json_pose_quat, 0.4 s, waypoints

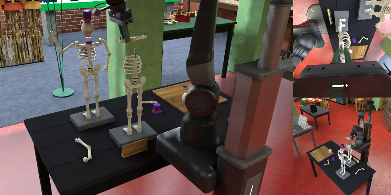R 403 128 498, 0 -28 -96, 100 -1 1, 13. Base. Camera -631 731 814, 74 -51 -44, -56 -83 3
{"arm": {"position": [0.403, 0.128, 0.498], "rotation": [0.103, 0.704, 0.695, -0.100], "gripper": 0.013}, "base": [0.000, 0.000, 0.000]}

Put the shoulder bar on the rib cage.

{"arm": {"position": [0.398, 0.121, 0.486], "rotation": [0.089, 0.731, 0.670, -0.097], "gripper": 0.000}}
